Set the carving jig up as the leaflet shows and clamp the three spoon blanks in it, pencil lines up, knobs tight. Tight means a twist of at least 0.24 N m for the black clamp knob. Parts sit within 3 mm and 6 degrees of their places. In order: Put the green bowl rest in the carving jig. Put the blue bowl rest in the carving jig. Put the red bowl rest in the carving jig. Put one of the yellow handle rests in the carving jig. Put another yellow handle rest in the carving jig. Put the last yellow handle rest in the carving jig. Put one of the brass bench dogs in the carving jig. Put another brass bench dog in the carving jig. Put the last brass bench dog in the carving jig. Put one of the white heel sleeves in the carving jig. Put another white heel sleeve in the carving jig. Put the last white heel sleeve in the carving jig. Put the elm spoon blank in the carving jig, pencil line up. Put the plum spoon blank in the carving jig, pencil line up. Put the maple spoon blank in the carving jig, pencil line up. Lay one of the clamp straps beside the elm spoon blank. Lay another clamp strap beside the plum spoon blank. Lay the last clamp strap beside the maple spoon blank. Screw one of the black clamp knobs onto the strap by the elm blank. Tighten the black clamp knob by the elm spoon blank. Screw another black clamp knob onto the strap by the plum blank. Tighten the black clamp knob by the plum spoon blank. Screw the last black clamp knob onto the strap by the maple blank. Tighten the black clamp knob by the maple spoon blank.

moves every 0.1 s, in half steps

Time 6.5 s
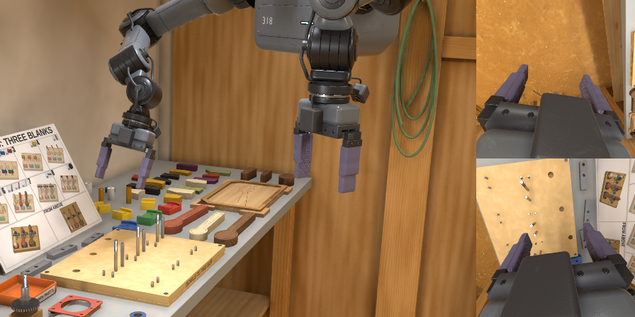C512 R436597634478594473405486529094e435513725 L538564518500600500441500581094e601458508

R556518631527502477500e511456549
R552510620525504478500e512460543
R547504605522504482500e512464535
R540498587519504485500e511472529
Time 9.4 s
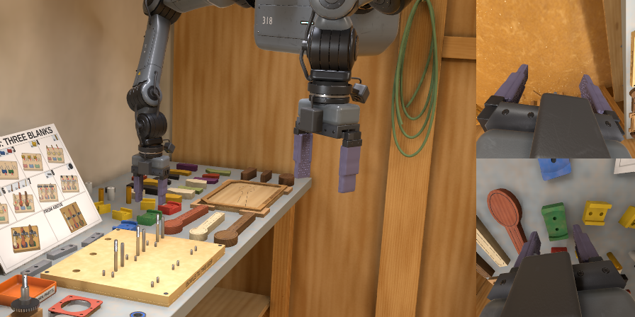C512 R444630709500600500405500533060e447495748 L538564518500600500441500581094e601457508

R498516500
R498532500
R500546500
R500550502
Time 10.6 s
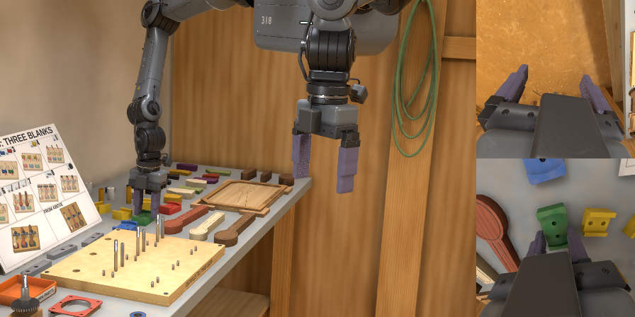C512 R441640710496600501406496533039e447504745 L537564518500600500441500581094e601457508

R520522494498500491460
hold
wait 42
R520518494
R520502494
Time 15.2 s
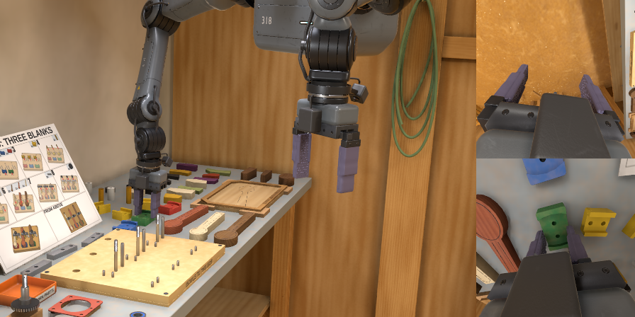C512 R441640710496600501406496533039e447504745 L538564518500600500441500581094e601457508

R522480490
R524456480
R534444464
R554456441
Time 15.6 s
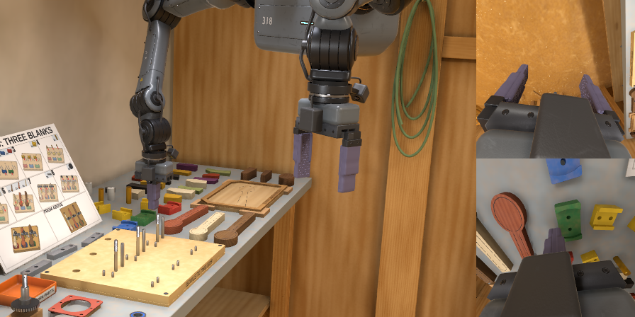C512 R448632706499600500406499533000e447499747 L538564518500600500441500581094e601457508

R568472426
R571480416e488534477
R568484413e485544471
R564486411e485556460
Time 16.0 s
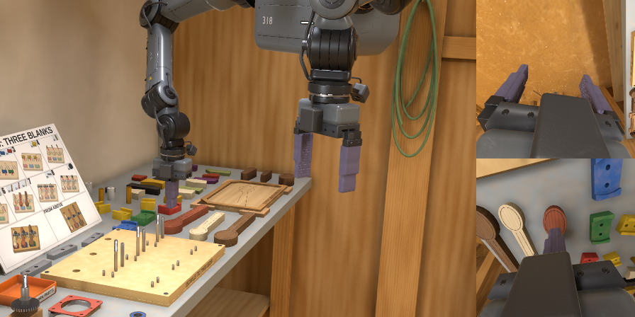C512 R463627688499600500406499533000e445505743 L538564518500600500441500581094e601457508

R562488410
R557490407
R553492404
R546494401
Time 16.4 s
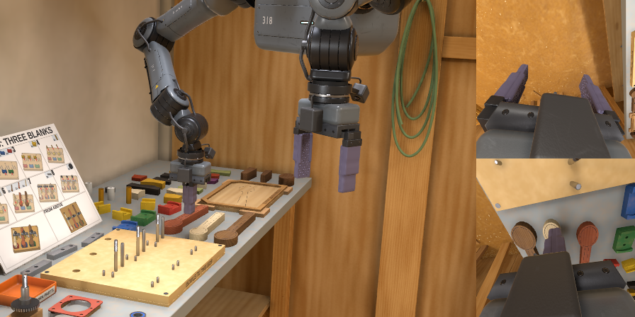C512 R476625668500600500405500533000e443521730 L538564518500600500441500581094e601457508

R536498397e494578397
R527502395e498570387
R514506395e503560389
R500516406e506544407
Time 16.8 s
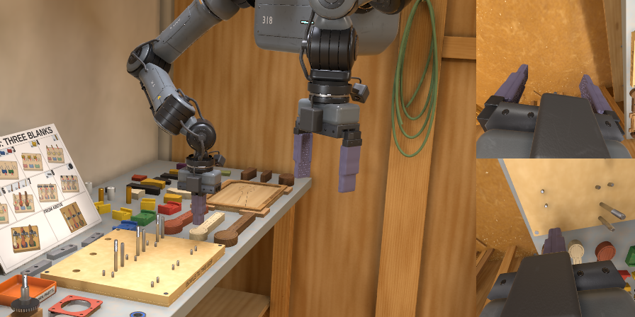C512 R481625645500600500405500533000e443536707 L538564518500600500441500581094e601457508

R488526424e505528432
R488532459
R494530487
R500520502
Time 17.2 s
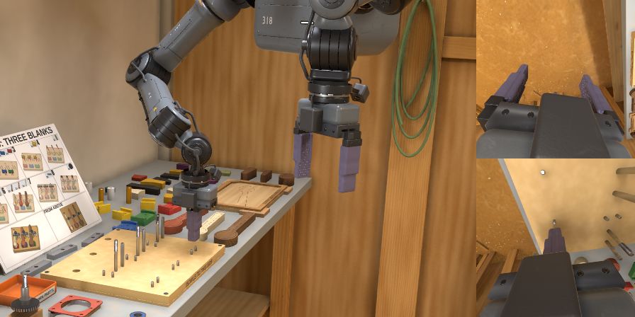C512 R480631634500600501406500533000e444541697 L538564518500600500441500581094e601457508

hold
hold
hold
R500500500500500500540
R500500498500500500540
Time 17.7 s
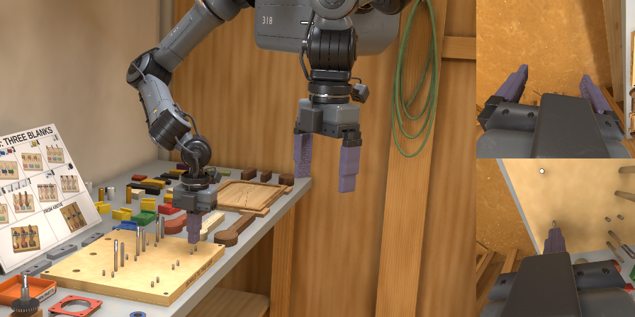C512 R480632634500600500405500533000e444541697 L538564518500600500441500581094e601457508

R500500498500500500540
R500500500500500500540
R500500500500500500540
R500500500500500500540
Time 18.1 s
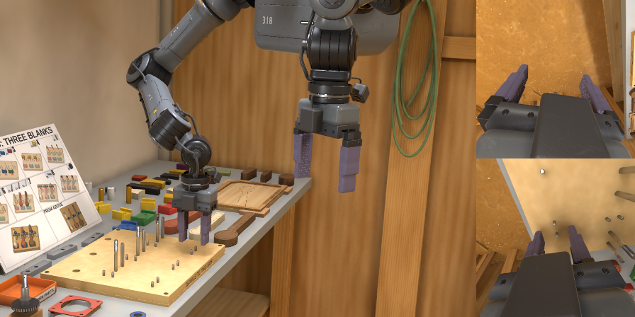C512 R480632634500600500406500533052e444541697 L538564518500600500441500581094e601457508

hold
hold
hold
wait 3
R503484507
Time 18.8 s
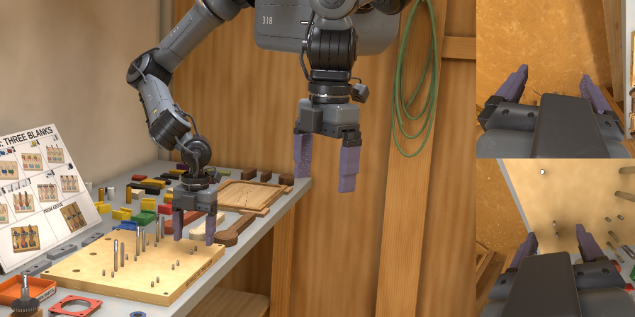C512 R480632634500600500406500533070e444541697 L538564518500600500441500581094e601457508

R505468517500500500490
R506464544
R506470573
R498478591
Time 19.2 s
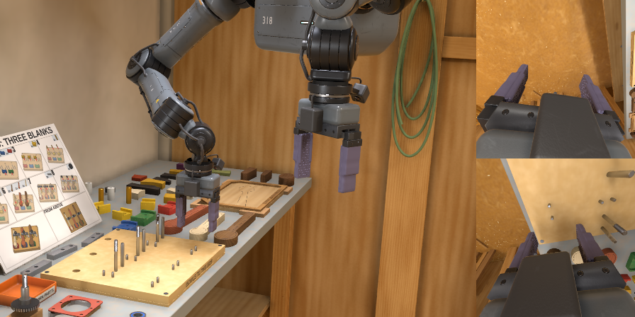C512 R481624643500600500406500533070e443537706 L538564518500600500441500581094e601457508

R483484597500502500500
R469490598
R461494596e497416599
R454496591e501412588
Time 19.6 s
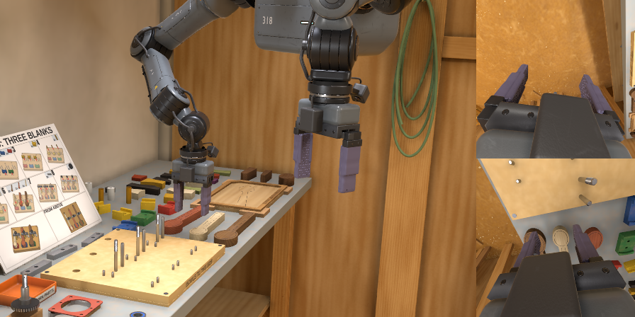C512 R475622665500600501406499534060e442522728 L538564518500600500441500581094e601457508

R448500588498502500500e509414579
R444502587
R440502586
R435504581500502500500
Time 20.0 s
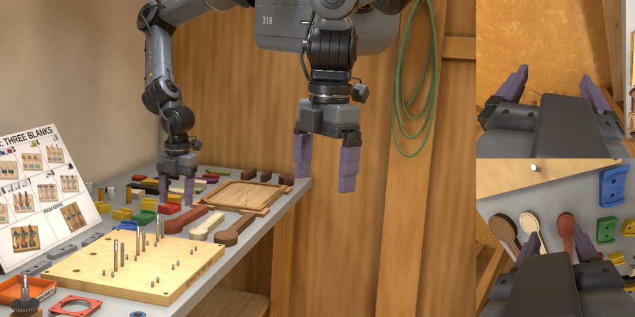C512 R463622684500600500406500534060e445505743 L538564518500600500441500581094e601457508

R436508579
R432510576
R431514574
R436518565500502500500
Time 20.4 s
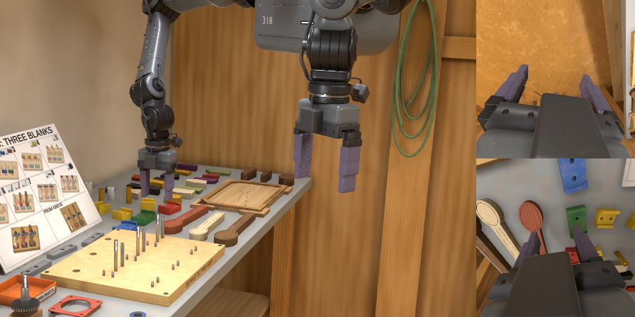C512 R448624701500600500406500535060e447494748 L538564518500600500441500581094e601457508

R449522553
R470526531
R488526512
R498516502
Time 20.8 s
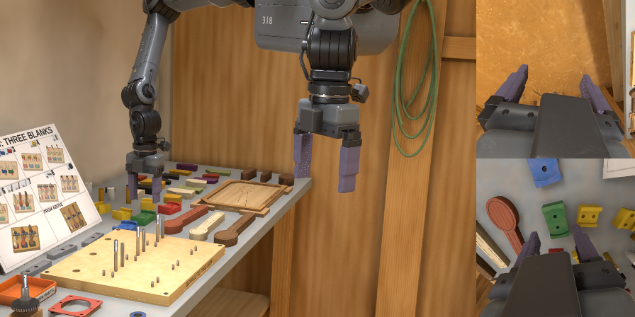C512 R441629709500600500407500536060e447495748 L538564518500600500441500581094e601457508

hold
R500500500
hold
hold
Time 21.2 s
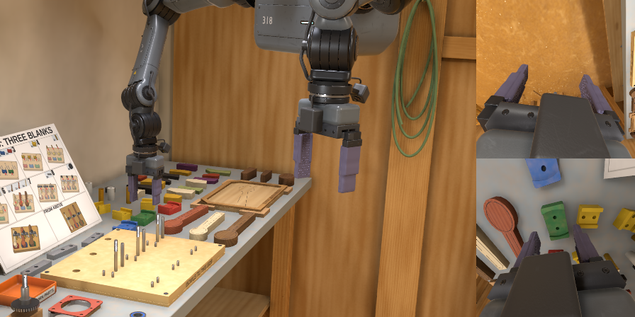C512 R441630709500600500407500536060e447496748 L538564518500600500441500581094e601457508

hold
R496516499500496502500
R494534497500492502500
R498546498500494500500
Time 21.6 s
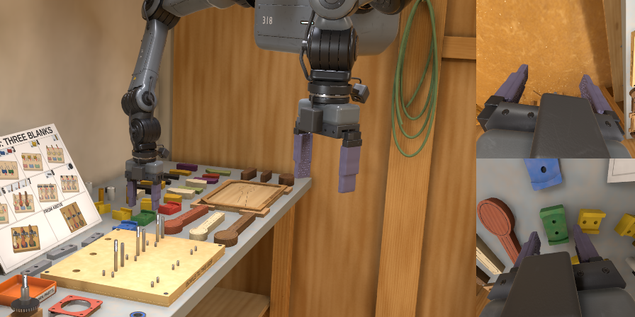C512 R440635708499600500405499533060e447499747 L538564518500600500441500581094e601457508

R498550500
R500542500500498500500
R500526500
R500512502
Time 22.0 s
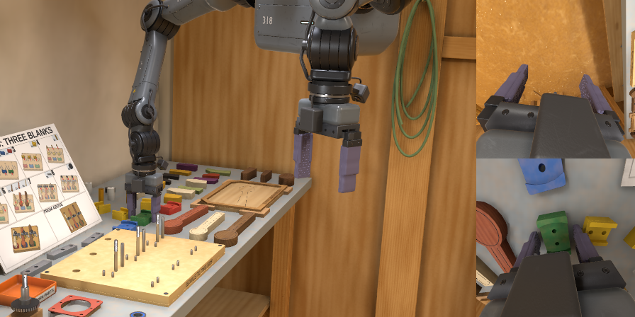C512 R440643709500600500405500531060e446506744 L538564518500600500441500581094e601457508

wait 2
R500500500500500500460
R498500500500500500460
R498500500500500500460
hold
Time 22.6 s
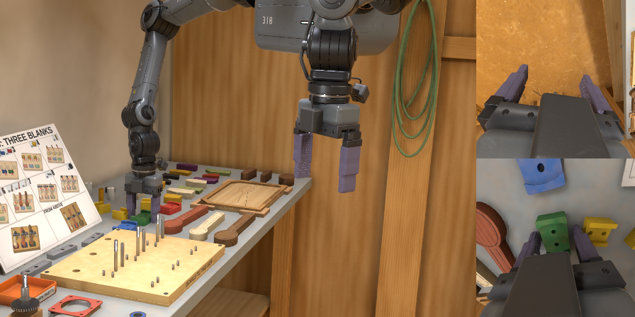C512 R440643709500600500405500531060e446506743 L538564518500600500441500581094e601457508

hold
R500500500500500500460
R500500500500500500490
R500500500500500500490
R500500500500500500490
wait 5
R500478500
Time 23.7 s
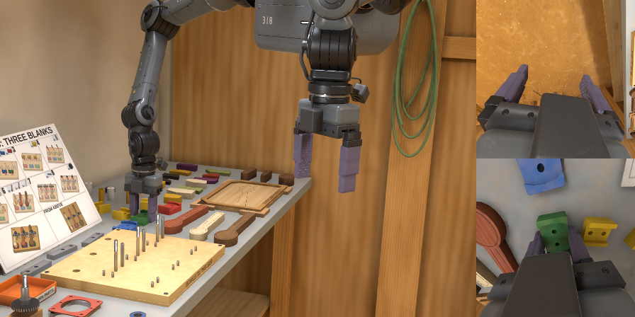C512 R440643709500600500405500531043e446506743 L538564518500600500441500581094e601457508

R505456497
R520446483
R540446463
R559456440
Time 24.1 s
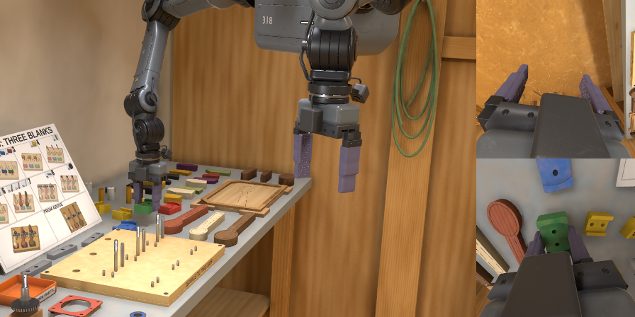C512 R443634706499600500405499531043e447499747 L538564518500600500441500581094e601457508

R569472428
R575482419e488532477
R571484418
R566484415500502500500
